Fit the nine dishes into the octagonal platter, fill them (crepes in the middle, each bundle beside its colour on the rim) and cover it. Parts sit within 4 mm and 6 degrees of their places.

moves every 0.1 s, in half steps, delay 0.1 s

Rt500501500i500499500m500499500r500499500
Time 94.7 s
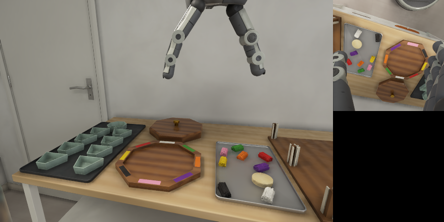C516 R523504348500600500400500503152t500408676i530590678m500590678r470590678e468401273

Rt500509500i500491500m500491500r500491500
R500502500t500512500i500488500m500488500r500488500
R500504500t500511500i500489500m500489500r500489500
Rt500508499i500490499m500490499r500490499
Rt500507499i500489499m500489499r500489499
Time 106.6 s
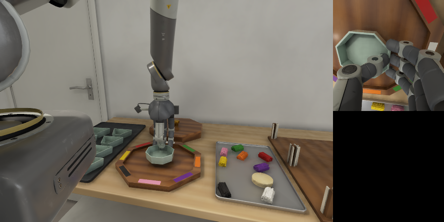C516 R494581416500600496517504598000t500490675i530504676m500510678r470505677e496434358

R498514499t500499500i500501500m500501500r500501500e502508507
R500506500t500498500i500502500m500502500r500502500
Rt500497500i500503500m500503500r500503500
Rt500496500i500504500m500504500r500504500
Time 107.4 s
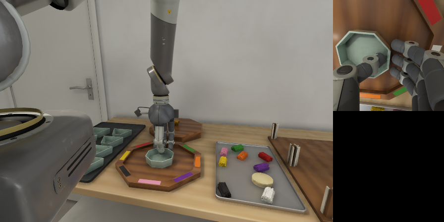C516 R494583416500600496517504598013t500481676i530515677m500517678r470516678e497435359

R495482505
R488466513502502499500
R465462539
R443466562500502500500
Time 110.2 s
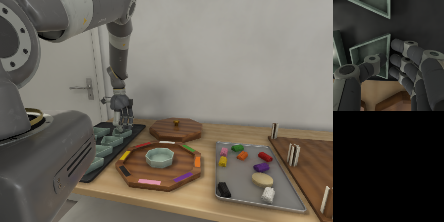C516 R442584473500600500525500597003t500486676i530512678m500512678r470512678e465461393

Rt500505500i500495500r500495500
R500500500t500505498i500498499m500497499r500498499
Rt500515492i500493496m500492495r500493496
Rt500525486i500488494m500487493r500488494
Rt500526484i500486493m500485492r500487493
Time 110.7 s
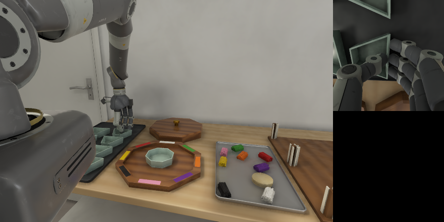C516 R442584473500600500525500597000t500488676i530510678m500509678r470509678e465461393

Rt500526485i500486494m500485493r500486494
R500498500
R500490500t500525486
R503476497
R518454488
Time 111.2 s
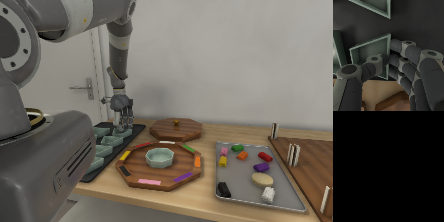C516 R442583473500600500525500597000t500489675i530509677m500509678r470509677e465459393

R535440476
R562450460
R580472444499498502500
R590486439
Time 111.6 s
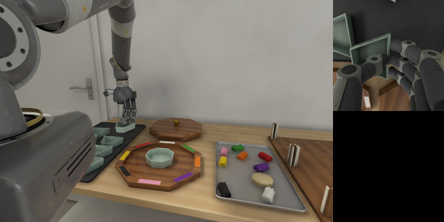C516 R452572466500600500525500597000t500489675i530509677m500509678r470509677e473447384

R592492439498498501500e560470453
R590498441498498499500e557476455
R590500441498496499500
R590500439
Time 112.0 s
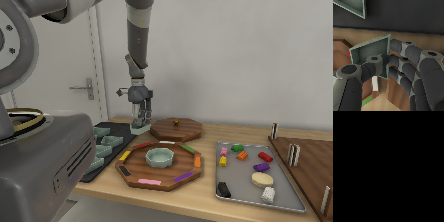C516 R473571453500600500523500597000t500489675i530509677m500509678r470509677e485441374

R590500439500498500500
R587504442
R579506448498498499500
R553508464
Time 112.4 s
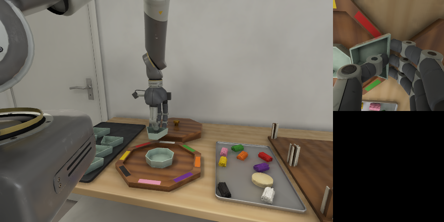C516 R492571440500600500521500598000t500489675i530509677m500509678r470509677e494437364

R528508480
R510506492
hold
hold
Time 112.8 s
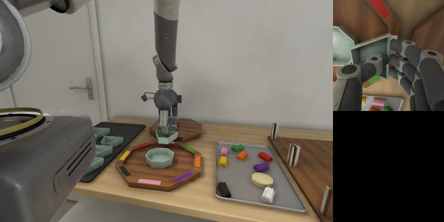C516 R498573436500600500520500598000t500489675i530509677m500509678r470509677e496437363

hold
R498506501
R498516501499500502500
R499524498e514518504
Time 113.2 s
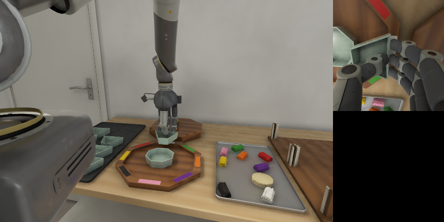C516 R498575436499600499520501598000t500489675i530509677m500509678r470509677e496438364

R500526494
R500526494
R499528496t500519490i500489496m500488495r500490496
R499522498t500507497i500496499m500496499r500496499
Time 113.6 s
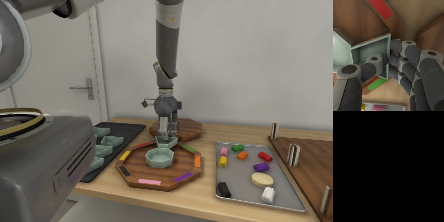C516 R498581435499600499520501598000t500489675i530509678m500509678r470509677e498442365

R500514500t500499500i500501500m500501500r500501500
R500508500t500498500i500502500m500502500r500502500
Rt500497500i500504500m500503500r500503500
Rt500496500i500504500m500504500r500504500
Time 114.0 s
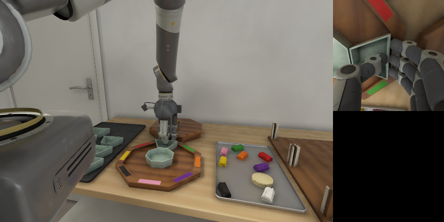C516 R498583435499600499520501598002t500486676i530511678m500511678r470511678e498443366

Rt500494500i500506500m500507500r500506500
Rm500508500
Rm500505500
R498496499m500502500
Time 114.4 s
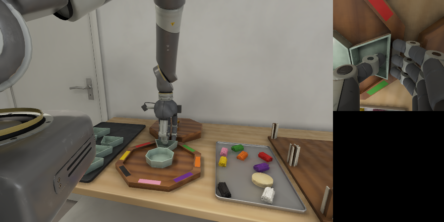C516 R498583435499600499520501598013t500481676i530517678m500518678r470516677e498443366

R494482500
R484468504
R453462513500502500500
R420464521
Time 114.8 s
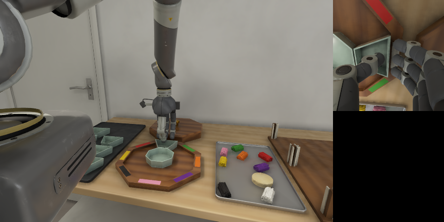C516 R493577436499600500521501598014t500480676i530517678m500518678r470517678e495439365

R400476526500502500500
R394488526e453492529
R394496526501502498500e453500531
R396500527501504498500
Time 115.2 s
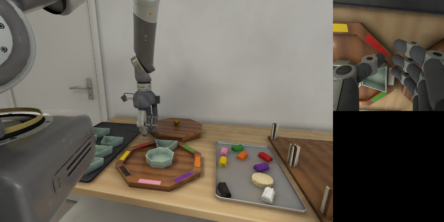C516 R470574442500600500522500597014t500480676i530517678m500518678r470517678e484437371

R396500527
R396500527
R398502527500502500500
R403506524
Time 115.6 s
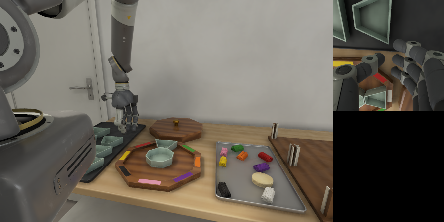C516 R447574447500600500524500597014t500480676i530517678m500518678r470517678e471438379

R430508517502502501500
R463508509
R487504503
hold
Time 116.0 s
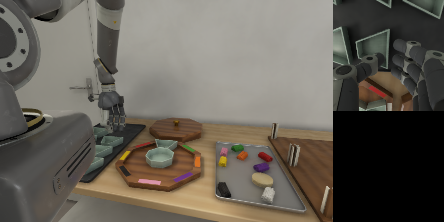C516 R436576450500600500525500597014t500480676i530517678m500518678r470517678e465440382

R500500500
hold
R500502500
R500512500
R500522500e508516510
R500530500
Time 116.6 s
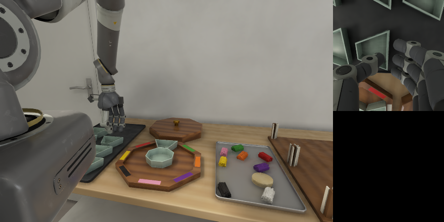C516 R436577450500600500525500597014t500480676i530517678m500518678r470517678e466442384

R502532501t500504500i500496500m500497500r500497500
R500526500i500495500m500496500r500496500
R500514500500500500500t500504500m500496500
Rt500504500i500495500m500496500r500496500
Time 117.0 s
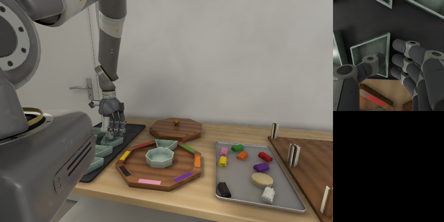C516 R436584450500600500525500597009t500483676i530514678m500515678r470514678e466445386

Rt500504500i500495500m500496500r500496500
Rt500504500i500495500m500496500r500496500
Rt500504500i500496500m500496500r500496500
Rt500499500i500499500m500496500r500499500
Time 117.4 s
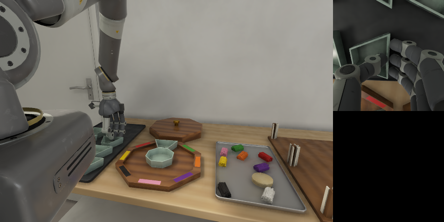C516 R436584450500600500525500597002t500486676i530510678m500511678r470511678e466445386

Rt500504498i500497498m500499499r500498499
Rt500515493i500492496m500494497r500493497
Rt500525487i500487494m500489495r500488495
R500498500t500527485i500486494m500487494r500486494
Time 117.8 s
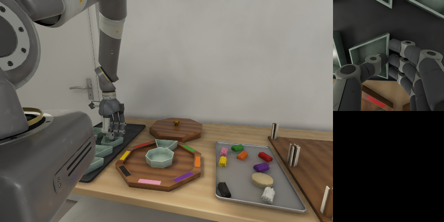C516 R436584450500600500525500597000t500488675i530508678m500509677r470510678e466445386

R500490500
R502478499500498500500t500525486
R517454492500490500500i500486494
R536438482500478500500
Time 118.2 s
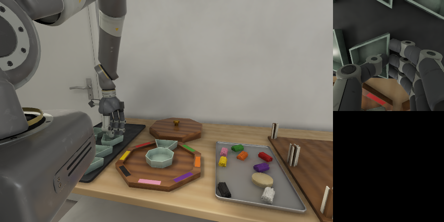C516 R438579449500600500522500598000t500489675i530508678m500509677r470510678e467442383

R564450467499462502500
R586474456498448501500
R597492453498440499500e572486453
R597498453500440500500
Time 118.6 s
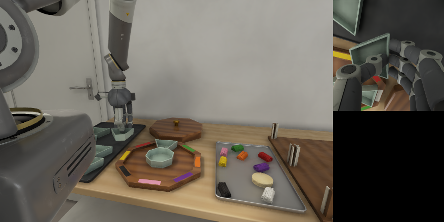C516 R455571441500600500485500599000t500489675i530508678m500509677r470510678e480435373

R593502452498442499500
R583504457498448499500
R557506471498464499500
R531506485498480499500
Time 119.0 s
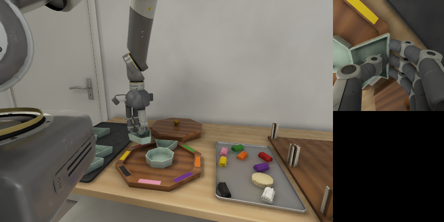C516 R473572432499600500450500586000t500489675i530508678m500509677r470510678e491434364

R512504495
R502500499
Rr500485494
R500498500500500500500
hold
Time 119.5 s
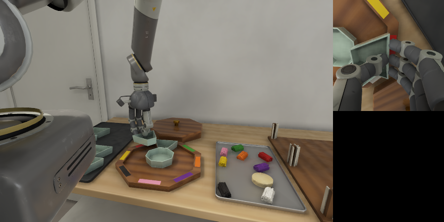C516 R474573431500600499447500585000t500489675i530508678m500509677r470509678e492434363

R500502500
R500508500
R501516498500502500500
R501522496
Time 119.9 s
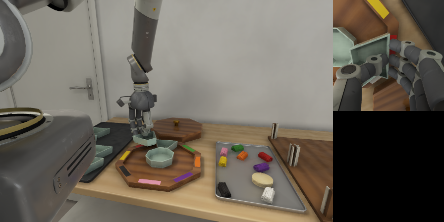C516 R474574431500600500447500585000t500489675i530508678m500509677r470509678e492435364

R503526495
R503528495
R501528496t500519491i500489496m500491496r500489495
R501522498t500507498i500496499m500497499r500496499
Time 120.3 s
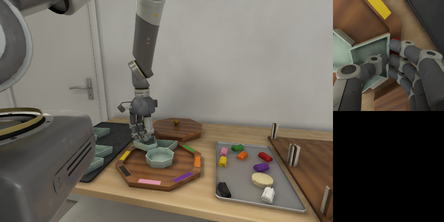C516 R475580430499600499447500585000t500489675i530508678m500509677r470509678e493438367

R500514500t500499500i500501500m500501500r500501500
R500506500t500498500i500502500m500502500r500502500
R500502500t500497499i500503499m500503499r500503499
Rt500496499i500504499m500504499r500504499
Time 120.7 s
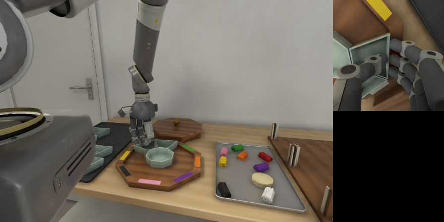C516 R475583430500600500447500585002t500486676i530511678m500511677r470511678e493439368

Rt500494500i500507500m500506500r500506500
Rt500496500m500505501
Rt500497501
R500498500
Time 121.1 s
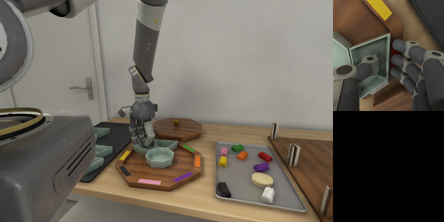C516 R475583430500600500447500585012t500481675i530517678m500516677r470517678e493440368

R496484499500502500500e505494489
R488470499500506500500e498482485
R460464496500522500500
R427466496500536500500
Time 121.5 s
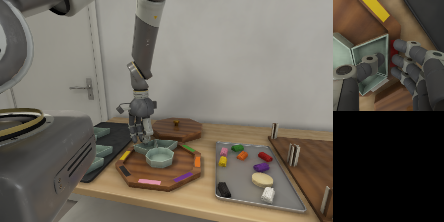C516 R471577430499600500454500589013t500480676i530517678m500517678r470517678e491436366

R410478495500546500500
R407490492500550500500
R407498492500550500500
R404500494500550500500e440490524
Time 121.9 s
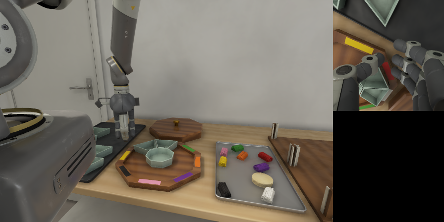C516 R451574428500600500489500599013t500480676i530518678m500517678r470517678e477430370

R404502494500548500500
R413504492500544500500
R439504495500532500500
R465504499499518502500
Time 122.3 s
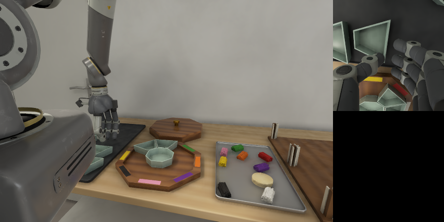C516 R432575427501600500521500598013t500480676i530518678m500517678r470517678e464429374

R487504501499508502500
R498502499
R498500499500500500500
hold
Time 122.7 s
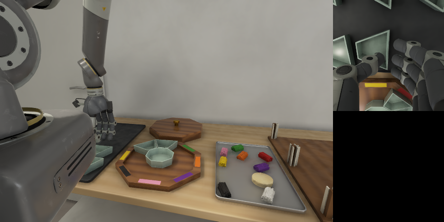C516 R430576427500600500525500597013t500480676i530518678m500517678r470517678e463429375

R502502501
R502510499
R501520498
R498530499
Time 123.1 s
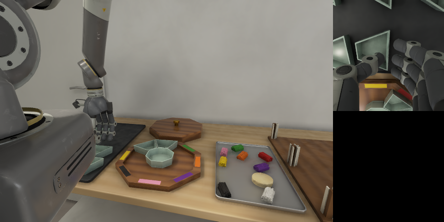C516 R430578427500600500525500597013t500480676i530518678m500517678r470517678e462430376

R500534500t500504500i500496500m500497500r500497500
R500526500t500505500i500495500r500496500
R500514500t500505500i500495500m500496500r500496500
Rt500505500i500495500m500496500r500496500
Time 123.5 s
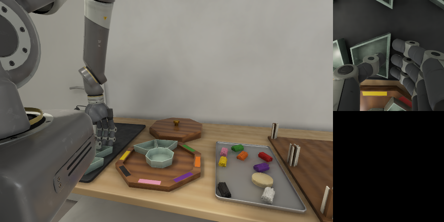C516 R430584427500600500525500597007t500484676i530514678m500514678r470514678e462434379

Rt500505500i500495500m500496500r500496500
Rt500505500i500495500m500496500r500496500
Rt500502500i500495500m500496501r500495501
Ri500499499m500501500r500499500
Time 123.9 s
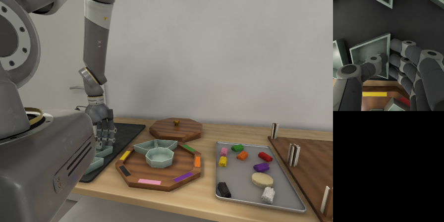C516 R430584427500600500525500597000t500487677i530509679m500510679r470510679e462434379

Rt500511495i500494497m500496498r500495498
Rt500522489i500489495m500491495r500490495
Rt500529484i500485493m500486494r500486493
R500498500t500527485
R500490500i500484493r500485493
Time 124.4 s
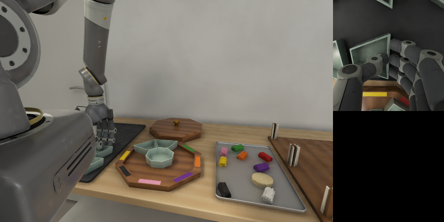C516 R430584427500600500525500597000t500489676i530509678m500510677r470510678e461434379

R502480499500502500500
R518460494500508500500
R536444487500518500500
R563452479500530500500e533462451
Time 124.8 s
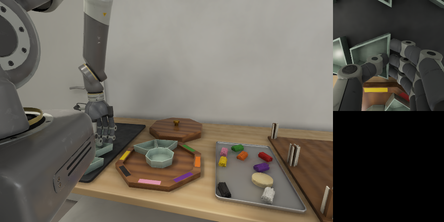C516 R433577426500600500529500596000t500489676i530509678m500509677r470510678e463428373

R586470473499540502500
R598484472499546502500
R601490470498548499500
R597496469498546499500
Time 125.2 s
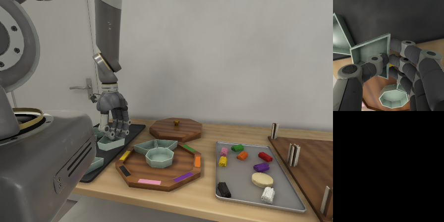C516 R452571420500600501558500582000t500489676i530509678m500509677r470510678e472422363

R597498469500546500500
R599498470500546500500
R599498468498546499500e535496470
R597500467498546499500e536500472
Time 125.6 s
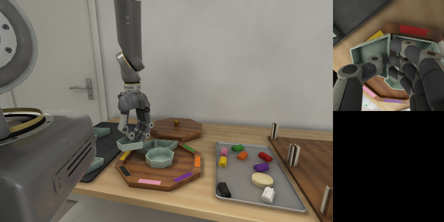C516 R474571413499600500583500556000t500489676i530509678m500509677r470510678e479420356

R597500469500546500500e533500476
R597500469500548500500e531500477
R599502470499548498500e530504479
R599502470499546498500e530506479
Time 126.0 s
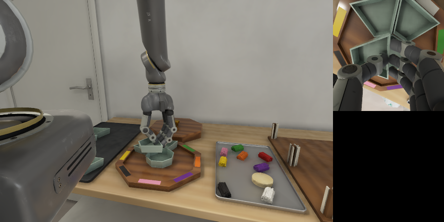C516 R496571406499600500597501523000t500489676i530509678m500509677r470510678e486420351

R597502469500544500500e530508481
R592502470500544500500e529510483
R583504474500540500500e528512487
R558506482501526498500
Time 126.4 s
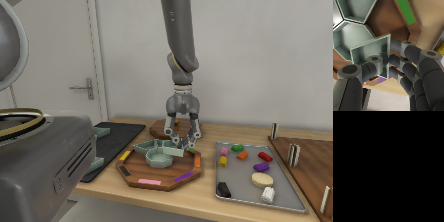C516 R517571400499600500599501488000t500489676i530509678m500509677r470510678e493423347

R529508491501514498500
R509504496
hold
hold
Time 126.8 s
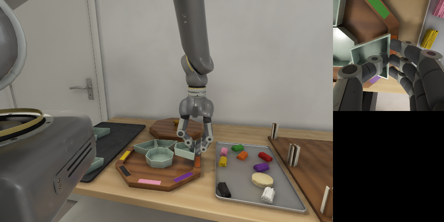C516 R523573398500600500598500478000t500489676i530509678m500509677r470510678e495424347

hold
R499498502500500500500
R500500500
R498508499502500501500
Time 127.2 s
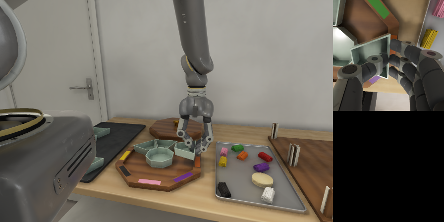C516 R523573398500600500598500478000t500489676i530509678m500509677r470510678e495424347

R498516501
R495522503502500501500
R493526502
R494528500
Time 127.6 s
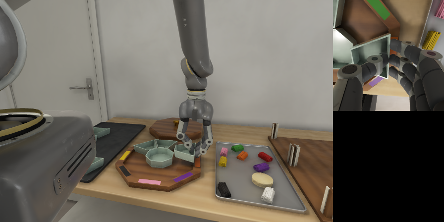C516 R522577399500600501598501478000t500489676i530509678m500509677r470510678e496426349

R496528501t500520490i500489495m500490496r500489495
R498524499t500507497i500496499m500496499r500496499
R500514500t500499500i500501500m500501500r500501500
R500506500t500498500i500502500m500502500r500502500
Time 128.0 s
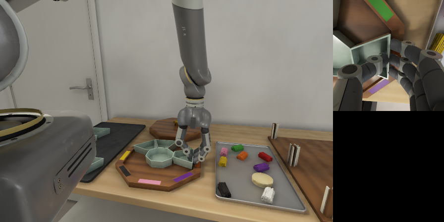C516 R522582399500600501598501478000t500488676i530509678m500510678r470510678e498429352

Rt500497500i500503500m500503500r500503500
Rt500496500i500504500m500504500r500504500
Rt500493500i500507500m500507500r500506500
Ri500505500m500504500
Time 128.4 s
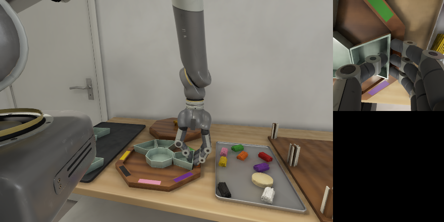C516 R522583399500600502598501478005t500485676i530513678m500513678r470514678e498429352

Rt500496500m500503500r500503500
R500496500
R500482500
R494466500500496500500
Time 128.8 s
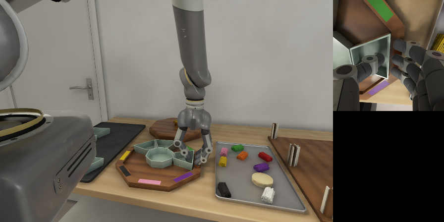C516 R522582399500600502598501478014t500480676i530517678m500517678r470517678e497428351

R463458501500482500500
R429458504500466500500
R407470507500456500500
R397484506498452499500e465476499
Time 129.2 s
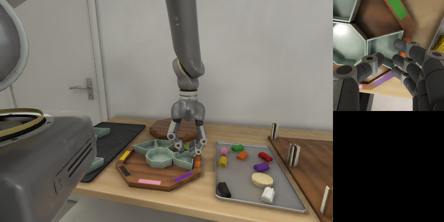C516 R511573399500600502600500496014t500480676i530517679m500517678r470517678e489421348

R395494506498450499500e467484506
R395496506499450502500
R395498508499450502500
R395500506498450499500
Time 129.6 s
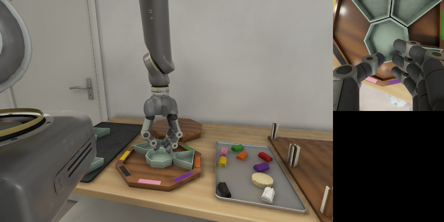C516 R488572401499600501594500534014t500480676i530517679m500517678r470517678e481417350

R395500506498450499500
R395500506499450502500
R397500506499452502500
R395502506500452500500e465502524
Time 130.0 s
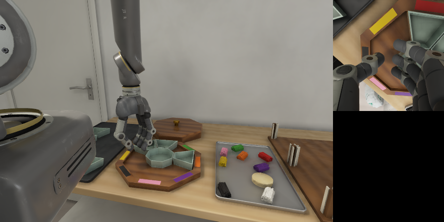C516 R465572402499600500574500567014t500480676i530517679m500517678r470517678e471416355

R395502508500450500500
R395504506500450500500
R397508506500452500500
R405512507499456502500
